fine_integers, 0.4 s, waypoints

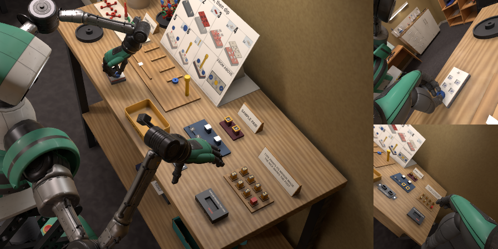R 362 -473 262, 0 0 -100, 100 0 0, 96, tips 15 -12 123, 21 106 124, 4 106 125, -13 107 122, -28 104 102. L 509 167 44, 1 1 -100, 83 -56 1, 5, tips 19 -38 122, 24 -60 125, 6 -56 124, -10 -43 56, -22 -42 51. Base. Camera -129 -1064 1292, 41 52 -75, 79 -61 1
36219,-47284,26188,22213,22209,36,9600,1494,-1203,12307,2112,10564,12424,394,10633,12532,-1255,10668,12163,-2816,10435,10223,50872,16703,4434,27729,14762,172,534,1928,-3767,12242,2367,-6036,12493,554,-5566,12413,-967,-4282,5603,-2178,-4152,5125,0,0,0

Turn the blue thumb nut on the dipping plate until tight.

36478,-47148,26171,22218,22214,-3,9600,1492,-1200,12307,2113,10562,12425,393,10631,12533,-1256,10666,12164,-2816,10434,10224,50866,16910,4815,27840,14736,-51,1407,1523,-3081,12359,2324,-6445,12493,648,-6375,12519,-967,-4182,6003,-2078,-3952,5425,3,-6,0
